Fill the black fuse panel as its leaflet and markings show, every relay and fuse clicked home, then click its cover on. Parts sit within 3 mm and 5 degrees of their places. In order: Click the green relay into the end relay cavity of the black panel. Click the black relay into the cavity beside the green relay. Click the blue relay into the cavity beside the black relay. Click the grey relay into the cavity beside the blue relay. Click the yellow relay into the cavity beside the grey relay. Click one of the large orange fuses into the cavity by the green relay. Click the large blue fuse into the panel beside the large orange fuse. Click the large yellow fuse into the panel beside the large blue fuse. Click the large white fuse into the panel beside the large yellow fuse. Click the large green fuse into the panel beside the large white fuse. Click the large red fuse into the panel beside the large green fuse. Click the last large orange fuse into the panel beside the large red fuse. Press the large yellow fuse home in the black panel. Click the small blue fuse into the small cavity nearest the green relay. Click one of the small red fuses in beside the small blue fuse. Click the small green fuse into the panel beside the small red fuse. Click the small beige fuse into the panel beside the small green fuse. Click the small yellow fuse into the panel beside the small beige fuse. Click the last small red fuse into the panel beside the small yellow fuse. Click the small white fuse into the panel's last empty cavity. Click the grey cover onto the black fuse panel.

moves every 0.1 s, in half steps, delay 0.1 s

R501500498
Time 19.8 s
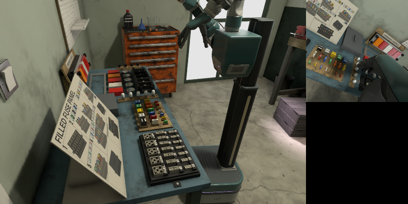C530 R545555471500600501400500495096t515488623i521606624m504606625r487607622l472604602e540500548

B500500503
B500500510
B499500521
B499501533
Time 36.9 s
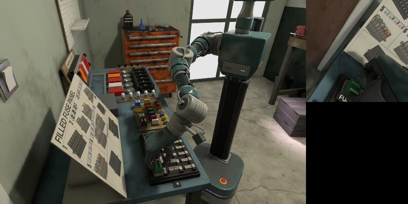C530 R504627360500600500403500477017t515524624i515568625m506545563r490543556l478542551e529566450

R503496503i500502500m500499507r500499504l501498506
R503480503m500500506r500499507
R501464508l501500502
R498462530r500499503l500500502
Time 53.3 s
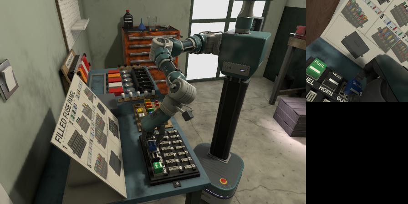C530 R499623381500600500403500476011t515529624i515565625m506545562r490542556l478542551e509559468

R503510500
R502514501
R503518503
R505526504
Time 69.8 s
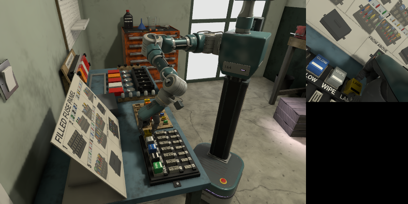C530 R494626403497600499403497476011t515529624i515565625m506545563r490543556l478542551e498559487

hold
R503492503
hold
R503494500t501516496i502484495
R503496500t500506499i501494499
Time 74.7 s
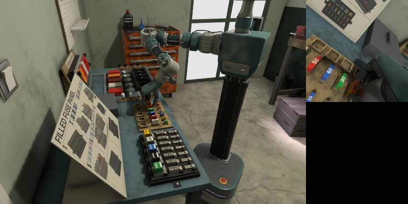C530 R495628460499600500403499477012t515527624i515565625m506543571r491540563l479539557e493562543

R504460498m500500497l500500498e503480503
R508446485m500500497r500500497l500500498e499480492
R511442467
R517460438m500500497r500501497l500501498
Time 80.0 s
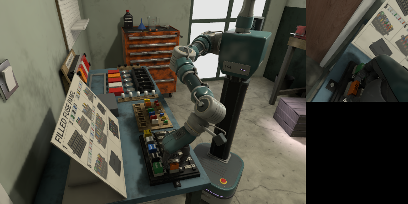C530 R517627361500600501403500477017t514524624i515567625m507545563r489543556l478542551e531564449

Rm500499505r501497503
Rt501497500m500498507r500498506l501498505
Rm500499507r500499504l501499504
Rm500500506r500500503
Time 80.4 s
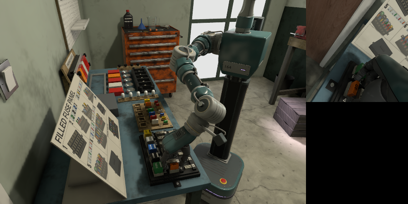C530 R517627361500600501403500477023t515520624i515572625m507544567r490540559l478540553e531564449

Ri500501500r500500502l501499503
R503498500r500500502
R503496500i500502500m500500501r500500502l501499503
R503492503r500500502l500500502
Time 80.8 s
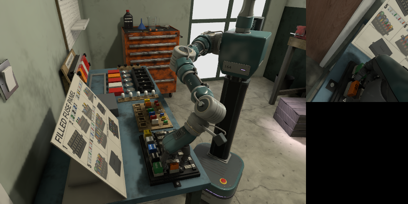C530 R517627361500600501403500477023t515520624i515572625m507543573r490540563l479539557e531564448

R503476505r500500502
R501462511i500499500r500500502
R495462533i500499500
R490472560l500500501
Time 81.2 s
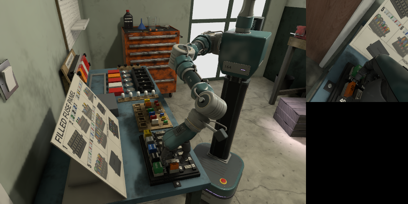C530 R517622361499600501403500477024t515520624i515574625m507543574r490540565l479539559e529562450

R483486586e425474564
R479494599e423478576
R480498605e429486578
R480498605e436486582
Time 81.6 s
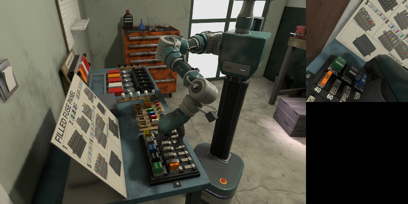C530 R514618378499600500403499477024t515520624i515573625m507543574r490540566l478539560e514556463

R481500603
R481500603
R480500605
R479500606
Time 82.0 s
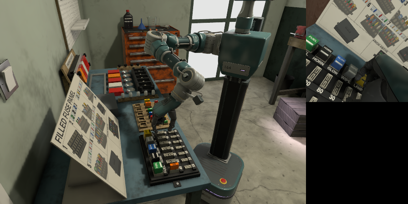C530 R509618400499600500403499477024t515520624i515573625m507543574r490540566l478539560e501554481

R480500605e465494597
R480500602
R480498602
R480502602
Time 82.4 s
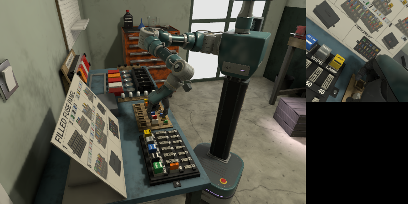C530 R504618422499600500403499477024t515520624i515573625m507543574r490540566l478539560e493553502

R482506590
R488514572
R493522544
R497528524e500510524
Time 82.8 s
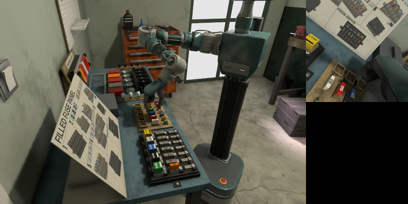C530 R499619441499600500403499477024t515520624i515573625m507543574r490540566l478539560e491556522

R501520508e499502510
hold
hold
hold
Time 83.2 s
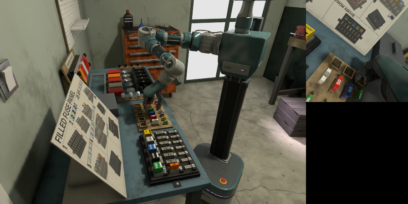C530 R499623444499600500403499477024t515520624i515573625m507543574r490540566l478539560e491557524

R502510501
R502522501
R502526501
R503520500
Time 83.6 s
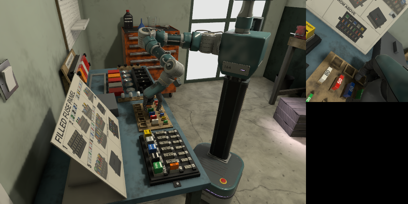C530 R498625445499600500403499477024t515520624i515573625m507543574r490540566l478539560e491558524

R503512500
hold
hold
Rt500503500i500497500
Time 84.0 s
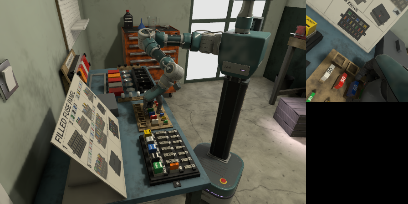C530 R498629444499600500403499477024t515520624i515573625m507543574r490540566l478539560e491559524

Rt500505500i500495500
Ri500495500
Rt500504500i500495500
Rt500504500i500495500
R503498500t500504500i500495500
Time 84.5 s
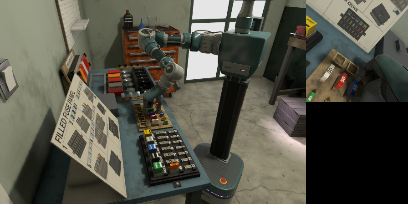C530 R498629444499600500403499477016t515524624i515568625m507543574r490540566l478539560e491559524

Rt500503499i500496499
Rt501511497i502488496m500500498r500500498l501501498
Rt501520494i503480493m500500497r500500497
Rt502523493i504479493m500500497l501500497
